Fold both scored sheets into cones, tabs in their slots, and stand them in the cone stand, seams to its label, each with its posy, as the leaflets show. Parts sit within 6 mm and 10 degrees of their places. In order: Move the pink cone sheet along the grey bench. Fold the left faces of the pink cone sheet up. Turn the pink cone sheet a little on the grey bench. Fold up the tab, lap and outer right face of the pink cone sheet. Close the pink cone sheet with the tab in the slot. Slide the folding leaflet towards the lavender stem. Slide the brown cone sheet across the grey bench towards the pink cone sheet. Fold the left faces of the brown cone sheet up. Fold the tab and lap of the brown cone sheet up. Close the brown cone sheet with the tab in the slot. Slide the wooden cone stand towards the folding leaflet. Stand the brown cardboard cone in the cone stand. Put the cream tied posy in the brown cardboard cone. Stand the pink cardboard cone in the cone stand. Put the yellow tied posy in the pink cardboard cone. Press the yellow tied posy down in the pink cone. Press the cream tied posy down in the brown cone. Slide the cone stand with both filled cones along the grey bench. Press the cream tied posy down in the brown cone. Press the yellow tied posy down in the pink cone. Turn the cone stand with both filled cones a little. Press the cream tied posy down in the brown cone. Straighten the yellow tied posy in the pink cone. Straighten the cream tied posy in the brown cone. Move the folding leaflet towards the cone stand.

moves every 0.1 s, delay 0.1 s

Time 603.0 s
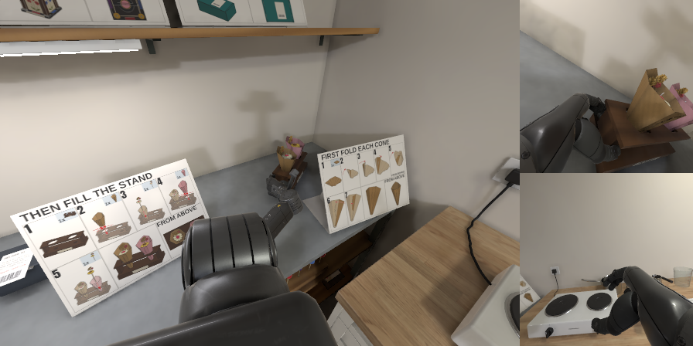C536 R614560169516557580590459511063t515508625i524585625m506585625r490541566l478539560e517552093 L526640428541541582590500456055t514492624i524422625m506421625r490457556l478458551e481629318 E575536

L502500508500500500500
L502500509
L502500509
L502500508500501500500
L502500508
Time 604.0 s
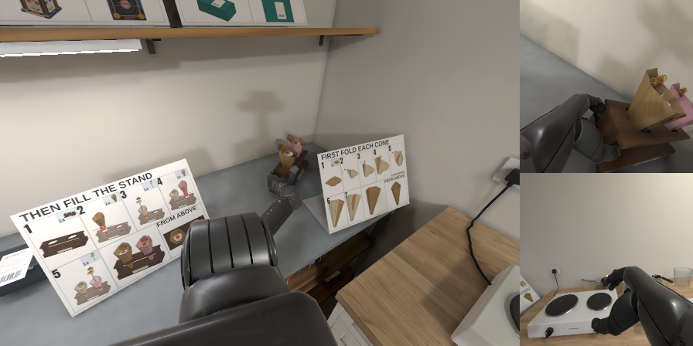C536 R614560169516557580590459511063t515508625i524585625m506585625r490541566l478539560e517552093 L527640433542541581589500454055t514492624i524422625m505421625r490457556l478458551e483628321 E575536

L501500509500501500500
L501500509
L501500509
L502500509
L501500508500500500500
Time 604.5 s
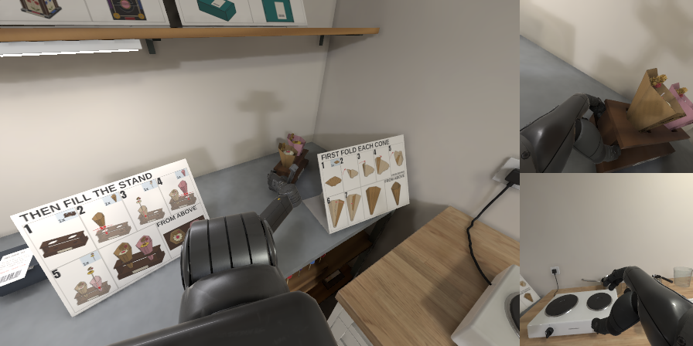C536 R614559169516557580590459511063t515508625i524585625m506585625r490541566l478539560e517552093 L527640436543541580588500453055t514492624i524422625m505422625r490457556l478458551e484627323 E575536

L501499508500501500500
L501499508
L501499509
L501500509501500500500
L501500508
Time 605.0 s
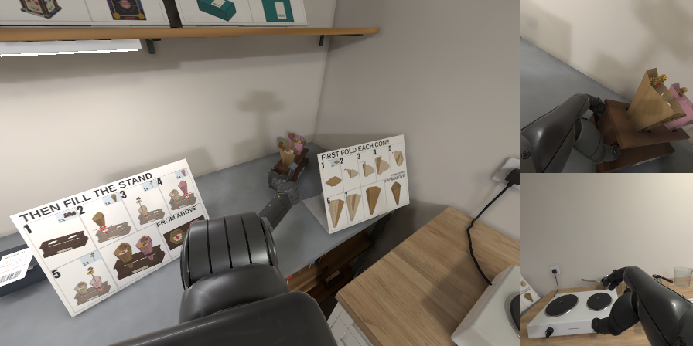C536 R614559169516557580590459511063t515508625i524585625m506585625r490541566l478539560e517552093 L528640439544541580587500452055t514492624i524422625m505422625r490457556l478458551e484626325 E575536

L501499506500500500500
L501499505e498497505
L501499505500500500500
hold
hold
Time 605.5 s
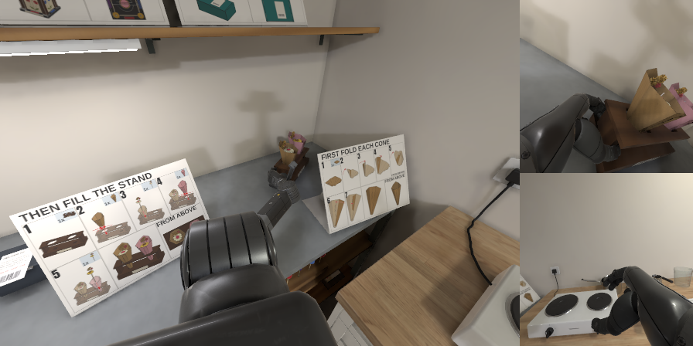C536 R614559169516558580590459511063t515508625i524585625m506585625r490541566l478539560e516552093 L528640441545541580587500451055t515492624i524422625m505422625r490457556l478458551e484625327 E575536

L501499502500500500500
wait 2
L500500501
hold
L499499499
L498499498
L498499497
L497499496
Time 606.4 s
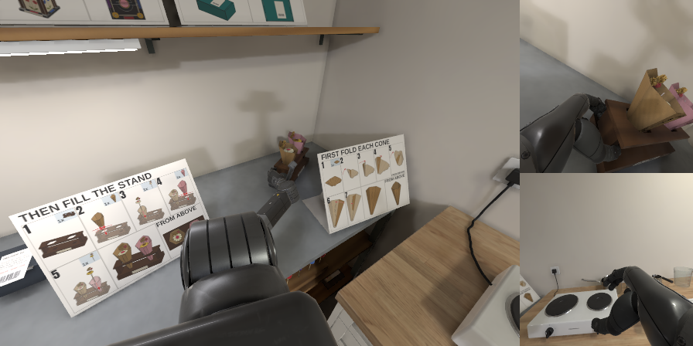C536 R614559169516558580590459512063t515508625i524585625m506585625r490541566l478539560e516552093 L527640440545541579587500451055t515492624i524422625m506422625r490457556l478458551e483625326 E575536

L497499495
hold
L498499496
hold
Lt501483499i499508499m501507498
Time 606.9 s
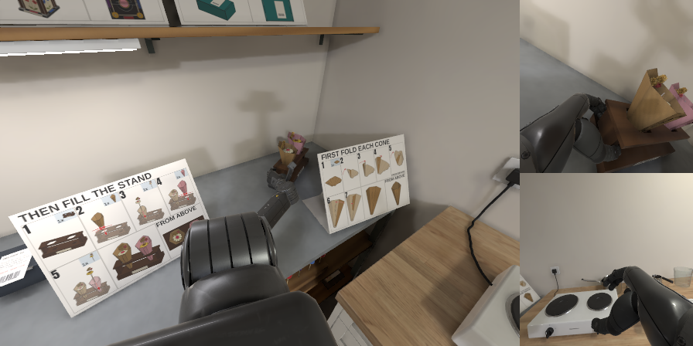C536 R614559169516558580590459512063t515508625i524585625m506585625r490541566l478539560e516552093 L527640439545541579587500451055t515492624i524422625m506422625r490457556l478458551e482625325 E575536

hold
hold
L499499499500500500500
L499499500500501500500
L499499502
L499499503500502500500
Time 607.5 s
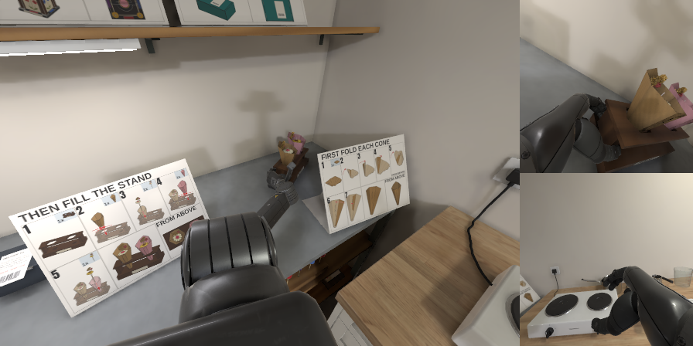C536 R614559169516558580590459511063t515508625i524585625m506585625r490541566l478539560e516552093 L527640439546541579586500450055t515492624i524422625m507422625r490457556l478458551e481625325 E575536

L499499505500503500500
L500499506500503500500
L501499508500503500500
L502499509500504500500
L502499510500505500500
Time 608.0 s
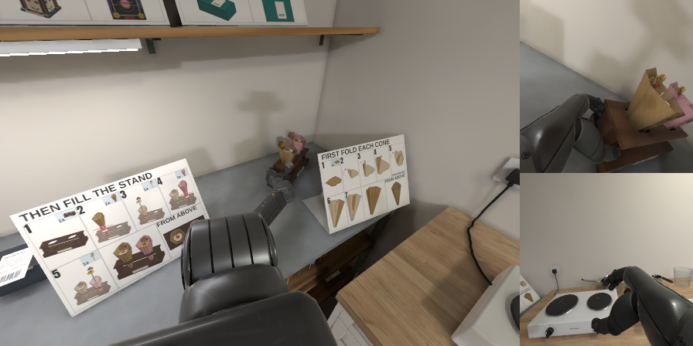C536 R614559169516557580590459511063t515508625i524585625m506585625r490541566l478539560e517552093 L526640442550541576584500445055t514492624i524423625m507422625r490457556l478458551e480624327 E575536

L502499511501505500500
L501499511501505500500
L501500511500505500500
L502500511500505500500
L502500512500505500500
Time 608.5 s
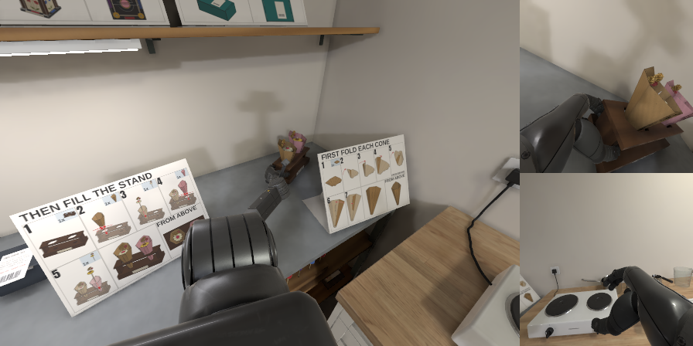C536 R614559169516557580590459511063t515508625i524585625m506585625r490541566l478539560e517552093 L527640446557540572578500438054t514492624i524425625m507422625r490457556l478458551e477621331 E575536

L503500512500505500500t504483499i499504500
L502500512500505501500
L503500512500505501500
L502499511500505500500t502483498i500507499m499510498
L502499510500505500500t500486498i500510498m499510499
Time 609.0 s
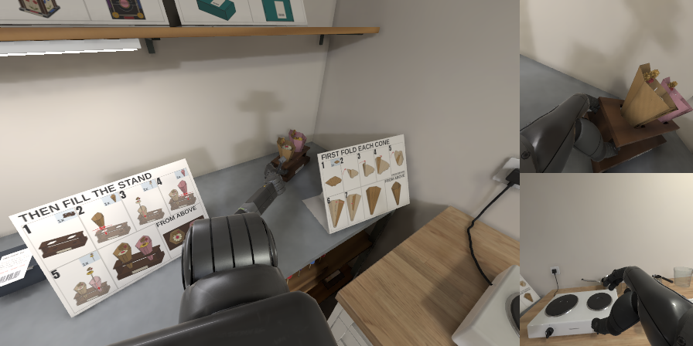C536 R614559169516558580590459512063t515508625i524585625m506585625r490541566l478539560e517552093 L528640451563540566573500431043t517484624i522425625m507427624r490457556l478458551e476617335 E575536

L502498510500505501500i500512498
L503498510500505501500
L503498511500505501500t499487498i501509499m500504499
L503499510500505501500
L503499510500505501500
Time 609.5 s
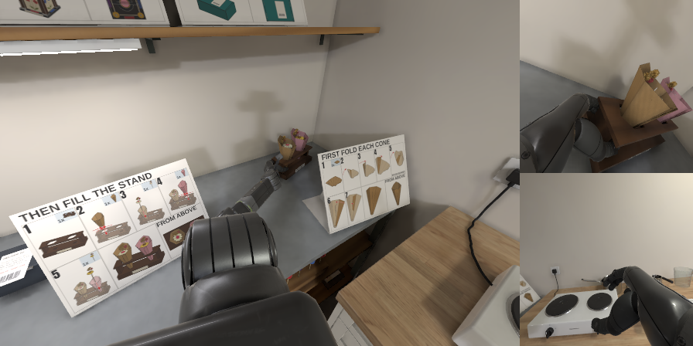C536 R614559169516558580590459511063t515508625i524585625m506585625r490541566l478539560e517552093 L528640456569540561566500425040t516484624i523428625m507430624r490457556l478458551e477613340 E575536

L503499510499506501500
L503498511500506501500
L503499511500505501500
L504500510500505502500
L504499510500505502500
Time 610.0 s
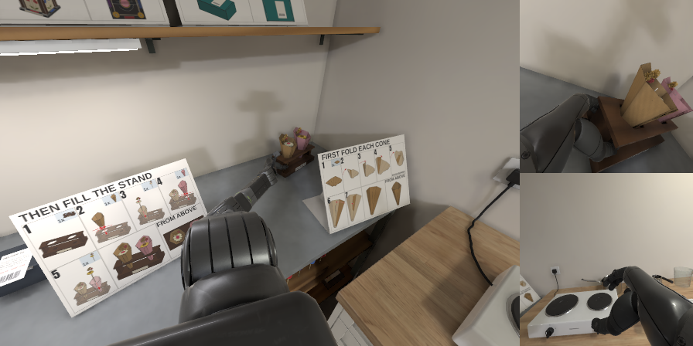C536 R614559169516558580590459512063t515508625i524585625m506585625r490541566l478539560e517552093 L530640461574540554559500420040t516484624i524428625m507430624r490457556l478458551e478607346 E575536

L503499510500505501500
L503499509500504501500t498487498
L503498508500504501500
L503499506500503502500
L502499505500503502500
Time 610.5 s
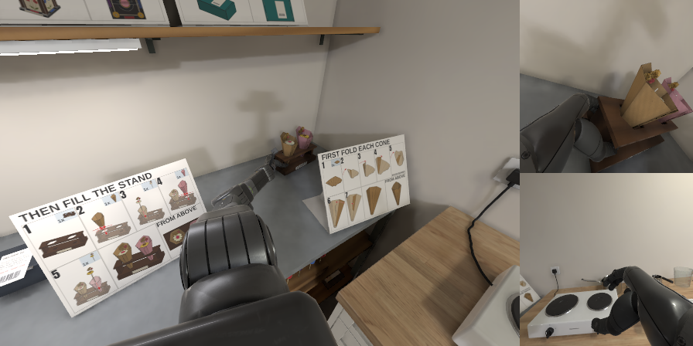C536 R614559169516558580590459512063t515508625i524585625m506585625r490541566l478539560e517552093 L531640465577540549554499416039t515483624i524428625m507430624r490457556l478458551e482601351 E575536

L502499504
hold
L502498501500501501500
hold
hold
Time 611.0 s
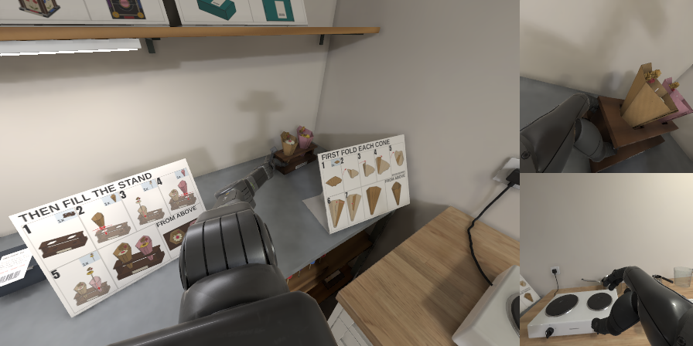C536 R614559169516558580590459512063t515508625i524585625m506585625r490541566l478539560e517552093 L531640467578540548552499415039t514483624i524428625m507430624r490457556l478458551e483598353 E575536

hold
L502499499t500490499i500506500m500502500
Lt500497500i500502500m500501500
Lt500501500i500500499m500499500
Lt500501500i500499500
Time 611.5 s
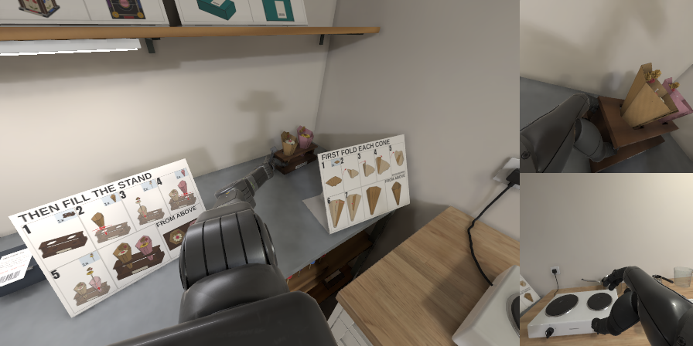C536 R614559169516558580590459512063t515508625i524585625m506585625r490541566l478539560e517552093 L531640467578540547552499415042t515485624i524426625m507430625r490457556l478458551e483598352 E575536

Lt499501500i500499500m500498500
Lt499502500i500498500m500498500
Lt500505500i500495500m500492500r500501501l500501501
Lt500511500i501487500m500484500r500501502l500500503
Lt500514500i501480500m500481500r500500505l500501504
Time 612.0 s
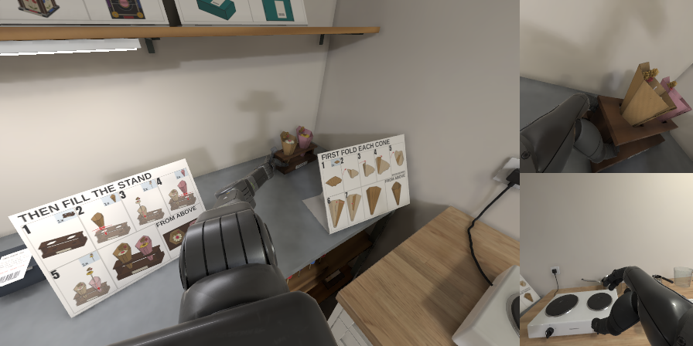C536 R614559169516558580590459512063t515508625i524585625m506585625r490541566l478539560e516552093 L531640466578540547552499415056t515491624i523419625m507420625r490458557l478458552e483598352 E575536

Lt500513500i501478498m500484500r500501504l501502506
Lt501507500i501482498r500502507l501502503
Li501489498r500501505l501500502
Lr500500504l501500502
Li501501500r500500502
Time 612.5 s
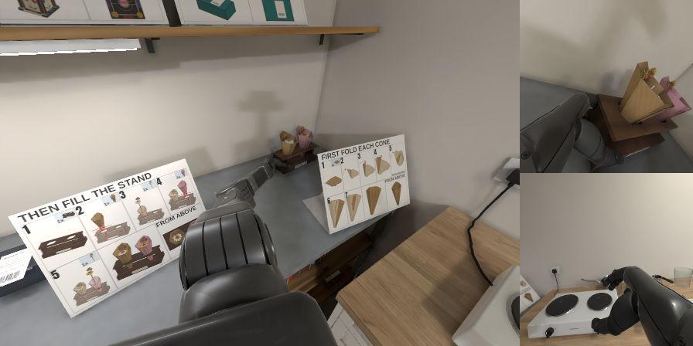C536 R614559169516558580590459512063t515508625i524585625m506585625r490541566l478539560e516552092 L531640467578540547552499415089t515503624i523394623m507404625r490459565l478460558e483598352 E575536

Li501503501
Li501505501l500501501
Li502505501
Li502505501
L500498499501499501500i502504501
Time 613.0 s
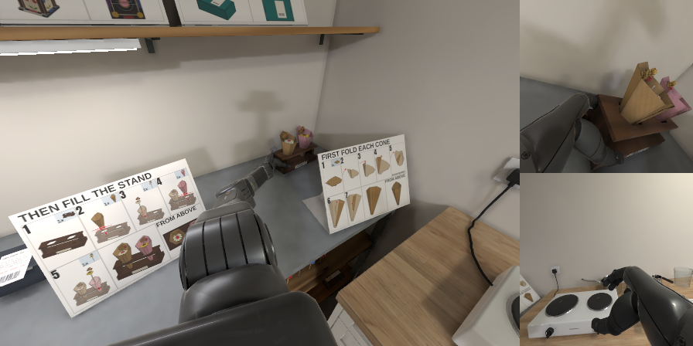C536 R614559169516558580590459512063t515508625i524585625m506585625r490541566l478539560e516552092 L531640467578540547552499415085t515503624i524401625m507404625r490460566l478461560e483598352 E575536

L498498498501497501500i501503501
L495499497500496501500i501502501
L494498497500495501500
L493499497500495501500i501501500
L493500497500495500500
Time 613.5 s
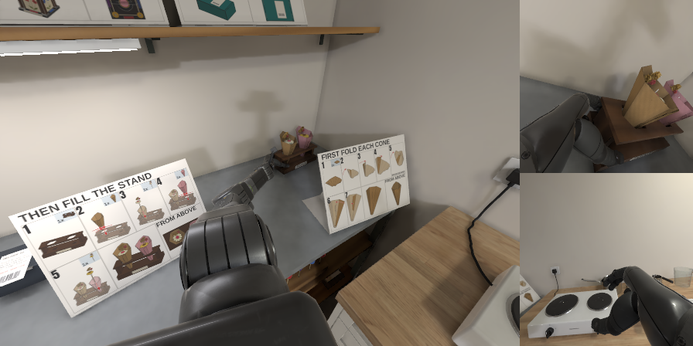C536 R614559169516558580590459512063t515508625i524585625m506585625r490541566l478539560e516552093 L528640466574541553558500418084t515503624i525404626m507404625r490460566l478461560e481602350 E575536

L495500498500496500500i499500499
hold
Li499499500
L501500499
hold
hold
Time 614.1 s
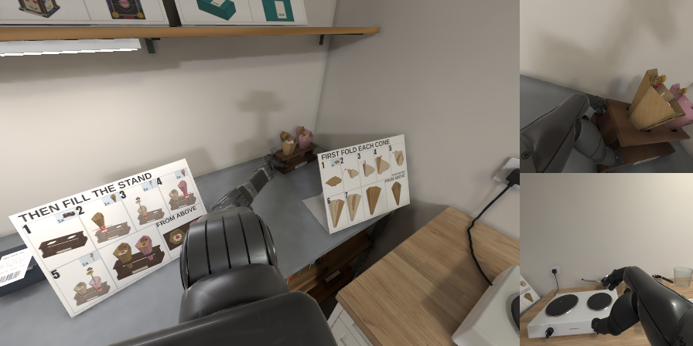C536 R614559169516558580590459512063t515508625i524585625m506585625r490541566l478539560e516552093 L526640466573541555561500420084t515503624i524404625m507404625r490460566l478461560e480604348 E575536

hold
hold
hold
L501498499
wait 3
L502499500t500494500i500505500m499506500
hold
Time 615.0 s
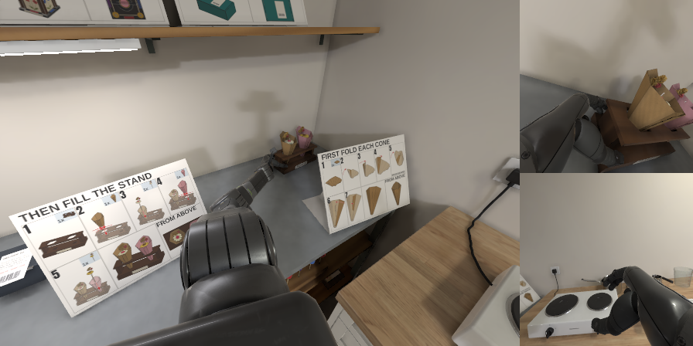C536 R614559169516558580590459512063t515508625i524585625m506585625r490541566l478539560e516552093 L526640466573541555561500420084t515503624i524404626m507404625r490460566l478461560e480604348 E575536

Lt500494500i500504500m500505500
Lt500495500i500504500m500505500
Lt500495500i500504500m500505500
Lt500495500i500504500m500505500
Lt500495500i500505500m500505500
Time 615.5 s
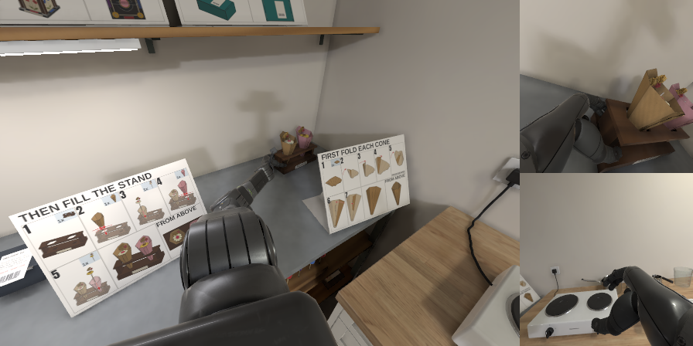C536 R614559169516558580590459512063t515508625i524585625m506585625r490541566l478539560e516552093 L526640466573541555561500420065t515493624i524412625m506414625r490460566l478461560e480604348 E575536

Lt500495500i500505500m500505500
Lt500495500i500505500m500505500
Lt499500500i500505500m500499500
Li500505500m500499500
Lt500496500i500501500m500502500
Lt501490500i500502500m500505500r500500497l501499498
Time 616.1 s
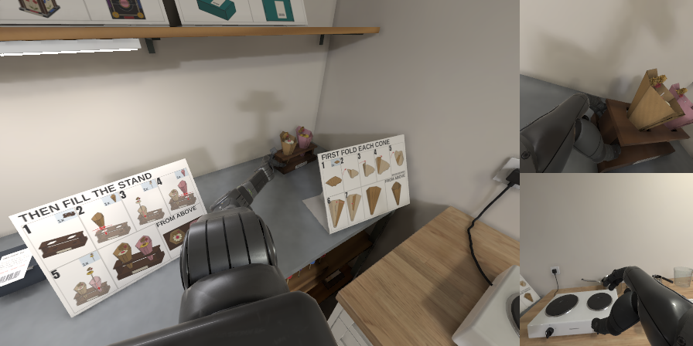C536 R614559169516558580590459512063t515508625i524585625m506585625r490541566l478539560e516552093 L526640466573541555561500420058t515490624i524418626m506417625r490460566l478461560e480604348 E575536

Lt501488499i500504499m500506499
Lr500500497l501500497
Li499505500m500506499r500500497l501500498
Lr500500497l500500498
Lr500500497l500500498
hold
Lt501487499i500506499m500507499r500499497l500499498
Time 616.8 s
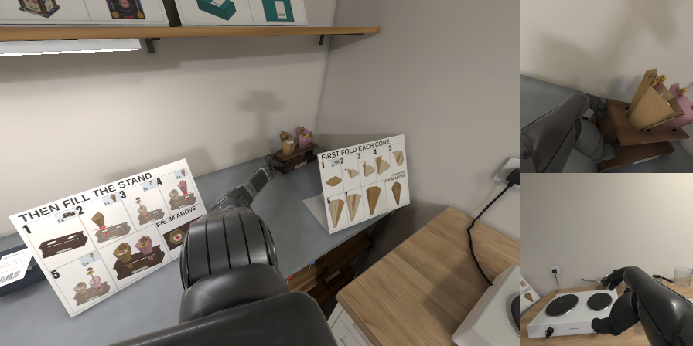C536 R614559169516558580590459512063t515508625i524585625m506585625r490541566l478539560e516552093 L526640466573541555561500420056t515489624i524418625m506418625r490460559l478460554e480604348 E575536

L502499500t501483498i500508499m500509498l500499498
L503499500t501482498i499509499r500499498l500499498
L505499500t501481498m500510499r500499498l500499498
L506499500
L508499500
L509499500500501500500r499499499
L510499501
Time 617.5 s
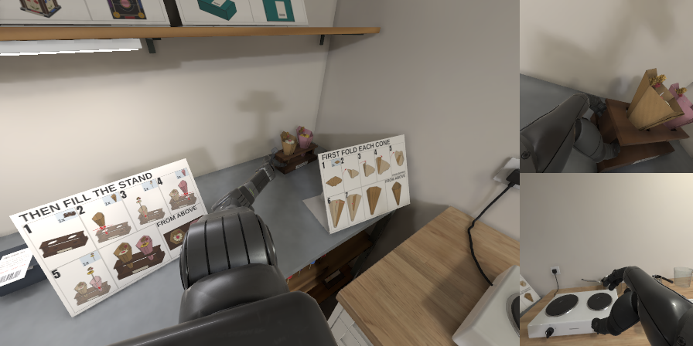C536 R614559169516558580590459511063t515508625i524585625m506585625r490541566l478539560e517552093 L528640466572541555561500421055t515488624i523418625m506418625r490459556l478459551e482604349 E575536

L511499501
L510499501501501500500
L509499500
L507499500500502500500
L506499500
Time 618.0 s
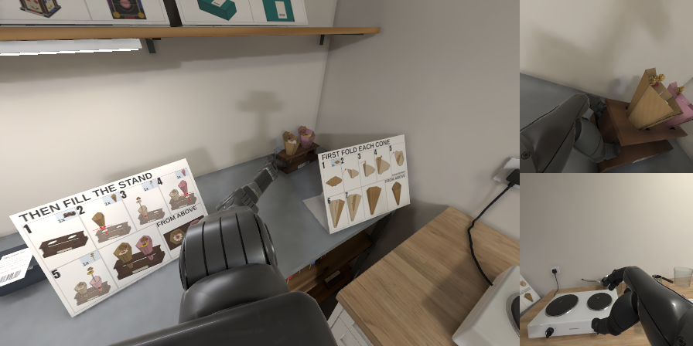C536 R614559169516558580590459511063t515508625i524585625m506585625r490541566l478539560e517552093 L531640466573541555560500420055t515488624i523418625m506418625r490458556l478458551e485604349 E575536

L505499500
hold
hold
hold
R502502499 L503498499
R502506499e499505500 Le493501502
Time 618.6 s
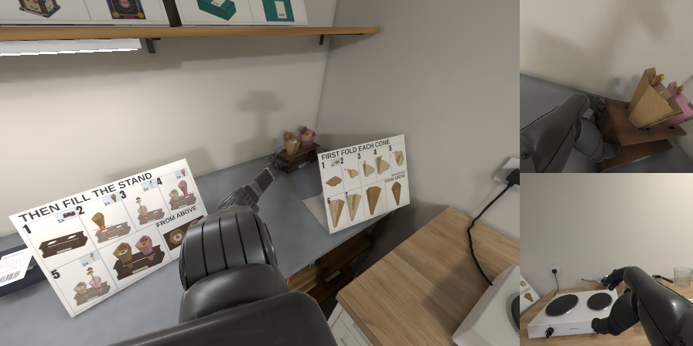C536 R614559169516558580590459512063t515508625i524585625m506585625r490541566l478539560e517552093 L531640466573541554560500420055t515488624i523418625m506418625r490458556l478458551e485604349 E575536

R502510500e499510500 Le489504503
R501514500e499514500 Le486507504
R501516499e499516501 Le486508504
R502518499e499518501 Le485509505
R502520499e500521501 Le485509505
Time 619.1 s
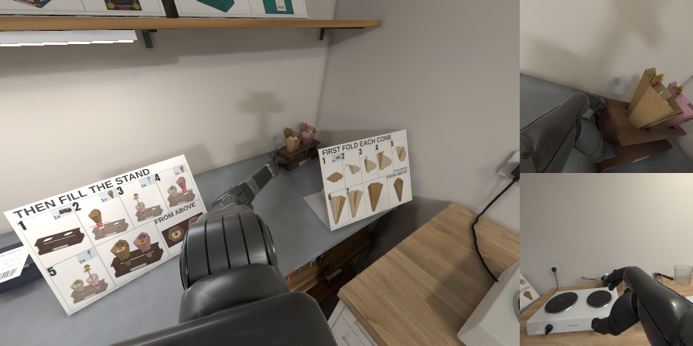C537 R613560169516558580590459512063t515508625i524585625m506585625r490541566l478539560e516553093 L530634466573541554560500420055t516488624i523418625m506418625r490458556l478458551e478602350 E575536

R502521499e500521501 Le486509505
R502522499e499521501 Le487508505
R502520499e499520501 Le488508505
R502519499e499521501 Le489507505
R501517500e499520501 Le490506505
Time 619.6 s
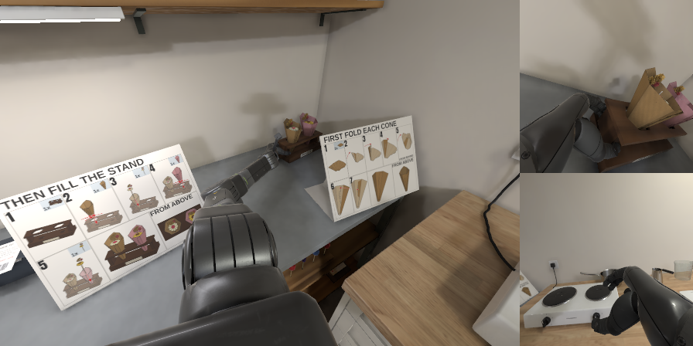C537 R610559168516558580590459511063t515508625i524585625m506585625r490541566l478539560e512553092 L527623465573541554560500420055t516488624i523418625m507418625r490458556l478458551e469596351 E575536

R501514500e499516501 L502499500e493505504
R501510499e499512501 Le495503503
R501506499e499507501
Re498504500
hold
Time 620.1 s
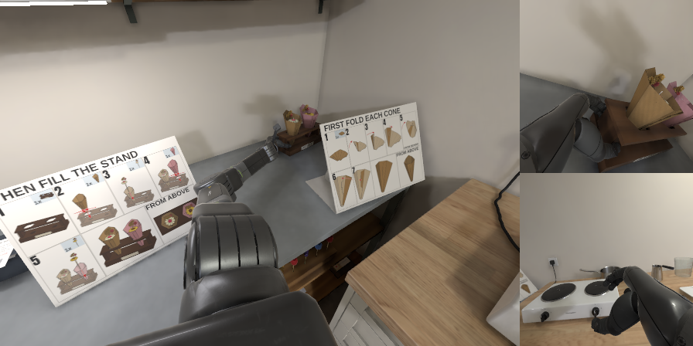C537 R607558168516558580590459512063t515508625i524585625m506585625r490541566l478539560e509552092 L525616464573541554560500420055t516488624i523418625m507418625r490458556l478458551e464591352 E575536

R502500499
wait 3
Li501510500m499510498r500499500
L501499501500502500500
L500499503500503500500
L499499504500504500500
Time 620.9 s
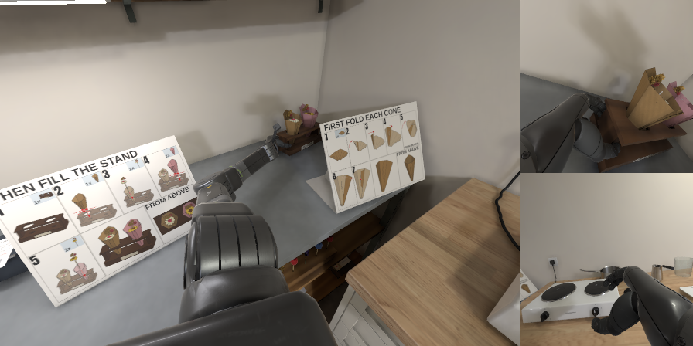C537 R607558167516558580590459512063t515508625i524585625m506585625r490541566l478539560e510552092 L525616465574541554559500419055t516488625i524419626m506419625r490457556l478458551e464590352 E575536

L498500506500505500500
L498500507500506500500
L497500507500506500500i499508499m500508499
L497500507500506500500
L497500507500505500500
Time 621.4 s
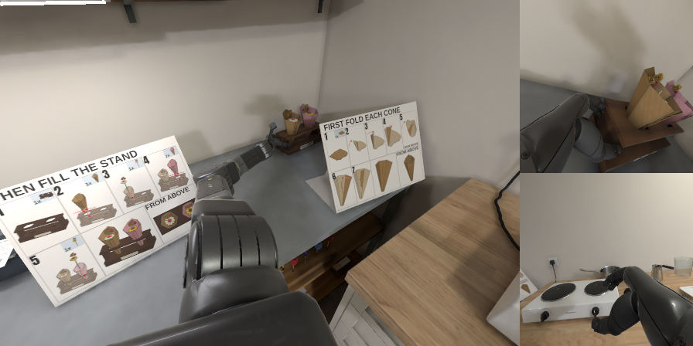C537 R607558168516558580590459512063t515508625i524585625m506585625r490541566l478539560e509552092 L524616467578541547551500414055t516489625i525420626m506419625r490457556l478458551e464583356 E575536

L496500507500505500500
L497501507500506500500
L497500508500505500500
L497499507500504501500
L497498506500504501500
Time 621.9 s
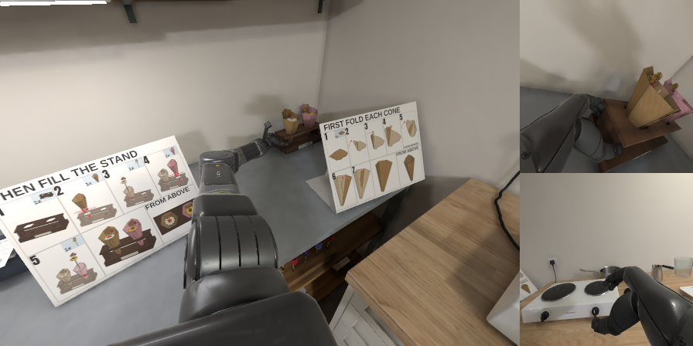C537 R607558168516557580590459511063t515508625i524585625m506585625r490541566l478539560e509552092 L522616471583540540543500410054t516489625i524420625m506419625r490457556l478458551e469575360 E575536

L497498505
L498498504500502500500
hold
hold
hold
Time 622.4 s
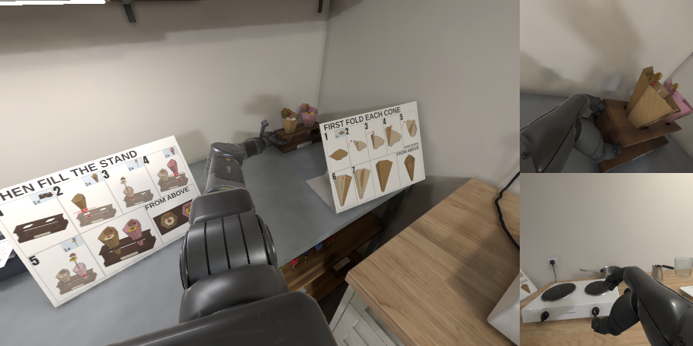C537 R607558167516558580590459512063t515508625i524585625m506585625r490541566l478539560e509552092 L521616472584541536539500408054t516489625i524420625m505419625r490457556l478458551e473573361 E575536

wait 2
Lt500490500i500503500m500504500
Lt501500500i500501500m500501500
Lt500501500i500499500m500499500
Lt500501500i500498500m500498500
L501499499t500501500i500498500m500498500
Lt500502500i500497500m500497500
Lt500507500i500491500m500492500r500501502l500501501
Lt500512500i500486500m501487500r500502506l501502505
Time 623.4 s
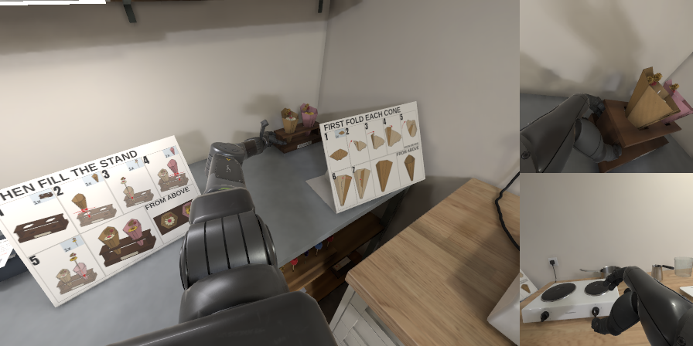C537 R607558167516558580590459512063t515508625i524585625m506585625r490541566l478539560e509552092 L521616472584541536540501408065t516494625i524414626m505414625r490457557l478459551e473573361 E575536

Lt500515499i499483500m501484500r500501505l500501504
Lt500514498i499486499m501484500
Li499492498m500490500r500500502l500500502
Li500497499r500500502
Lr500500502
